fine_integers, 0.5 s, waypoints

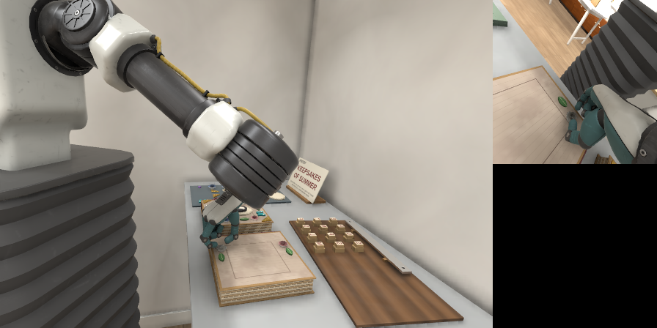R 172 -342 49, 0 0 -100, -79 61 0, 11, tips 17 28 107, 18 65 108, 6 44 73, -10 40 64, -21 39 58. Base. Camera -375 -548 398, 94 26 -23, 28 -96 5
17237,-34239,4856,13780,-28164,34,1086,1718,2840,10688,1763,6497,10792,611,4355,7333,-965,4040,6449,-2129,3936,5818,0,0,0

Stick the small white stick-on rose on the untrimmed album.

17245,-34234,4851,13779,-28167,27,161,1774,3387,10685,1912,5567,10804,609,4379,7380,-968,4022,6587,-2103,3924,5955,-7,-3,-2
